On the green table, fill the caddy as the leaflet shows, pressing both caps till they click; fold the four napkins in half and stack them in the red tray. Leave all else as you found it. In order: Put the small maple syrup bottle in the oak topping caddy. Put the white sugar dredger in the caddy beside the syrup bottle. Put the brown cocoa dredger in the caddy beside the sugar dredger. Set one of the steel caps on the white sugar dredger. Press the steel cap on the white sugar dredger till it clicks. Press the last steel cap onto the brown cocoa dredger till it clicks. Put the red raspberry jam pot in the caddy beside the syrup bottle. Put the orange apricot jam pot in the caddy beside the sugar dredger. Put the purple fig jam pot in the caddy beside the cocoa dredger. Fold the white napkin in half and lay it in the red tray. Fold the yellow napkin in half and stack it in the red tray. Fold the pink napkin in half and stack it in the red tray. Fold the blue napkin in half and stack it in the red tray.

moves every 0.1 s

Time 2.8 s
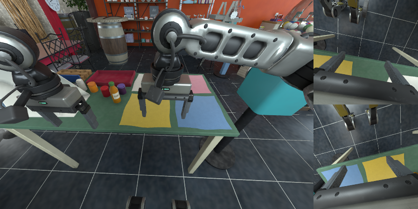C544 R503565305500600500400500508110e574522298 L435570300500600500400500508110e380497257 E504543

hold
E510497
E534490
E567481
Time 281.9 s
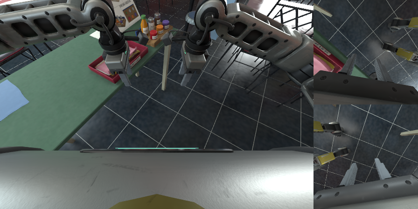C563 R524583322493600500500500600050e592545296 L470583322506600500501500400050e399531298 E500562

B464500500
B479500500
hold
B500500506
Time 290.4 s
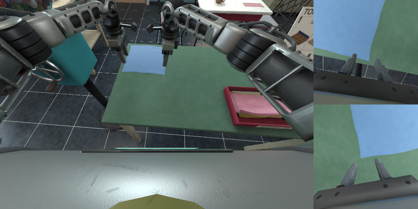C563 R509598366493600501509500600050e557544308 L456598372507600499491500400050e421537308 E500562

B511500500
B510500500
B510500500
B510500500
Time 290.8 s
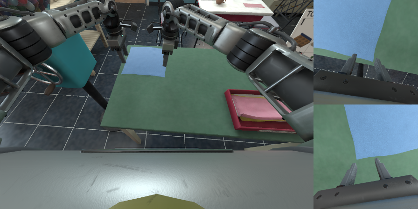C563 R509598366493600501509500600050e557544308 L456598372507600499491500400050e421537308 E500562

B509500500
B508500500
B508500500
B507500500
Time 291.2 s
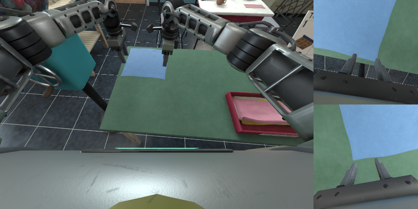C563 R509598366493600501509500600050e557544308 L456598372507600499491500400050e421537308 E500562

B506500500
B506500500
B505500500
B504500500
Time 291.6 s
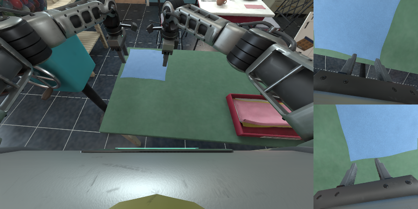C563 R509599366493600501509500600050e557544308 L456598372507600499491500400050e421537308 E500562

B503500500
hold
B501500500
hold
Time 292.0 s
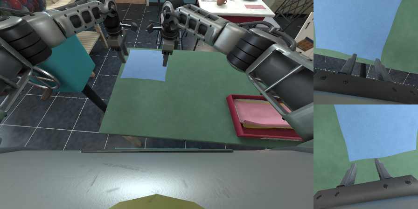C563 R509598366493600501509500600050e557544308 L456598372507600499491500400050e421537308 E500562

hold
hold
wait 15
R499504499500500500495 L499505499500500500494
R498510497500500500490 L499510497500500500489
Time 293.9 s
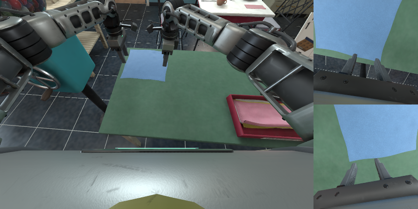C563 R509599366493600501509500600049e557544308 L456599372507600499491500400048e421538308 E500562

R496516495 L498516495
R495519494 L497519494
R494522493 L497522493
R495523492 L497523493
